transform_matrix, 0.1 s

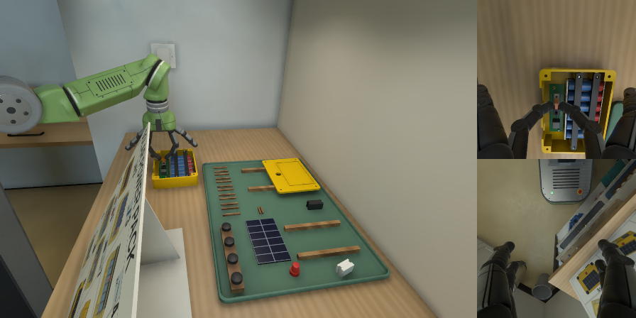R 377 -91 962, 0 0 -100, 0 100 0, 126, tips 18 -74 147, 18 74 147, -18 74 147, -18 -74 147. L 103 506 847, -8 6 -99, 62 78 -1, 126, tips 18 102 129, 18 -104 128, -18 -12 146, -18 12 146. Base. Camera 726 86 1237, -53 69 -49, 78 63 5
right matrix: -1.000 0.000 -0.001 0.377 0.000 1.000 0.000 -0.091 0.001 0.000 -1.000 0.962; gripper: 0.126; thumb: 0.018 -0.074 0.147; index: 0.018 0.074 0.147; middle: -0.018 0.074 0.147; ring: -0.018 -0.074 0.147
left matrix: -0.778 0.622 -0.084 0.103 0.619 0.783 0.060 0.506 0.103 -0.005 -0.995 0.847; gripper: 0.126; thumb: 0.018 0.102 0.129; index: 0.018 -0.104 0.128; middle: -0.018 -0.012 0.146; ring: -0.018 0.012 0.146
base: 0.000 0.000 0.000

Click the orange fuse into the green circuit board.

right matrix: -1.000 0.000 -0.001 0.377 0.000 1.000 0.001 -0.091 0.001 0.001 -1.000 0.962
left matrix: -0.772 0.622 -0.134 0.104 0.614 0.783 0.101 0.506 0.168 -0.004 -0.986 0.847; thumb: 0.018 0.101 0.129
